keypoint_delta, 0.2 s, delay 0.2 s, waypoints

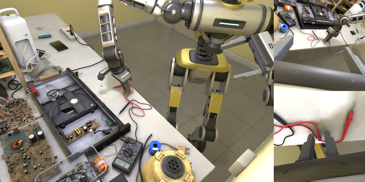R -21 585 663, 32 95 5, -58 15 80, 23. L 315 295 486, -90 43 4, -12 -36 93, 110. Camera 610, 3 67 74, 100 -5 0

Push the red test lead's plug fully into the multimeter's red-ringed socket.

R500500499486503520513496484
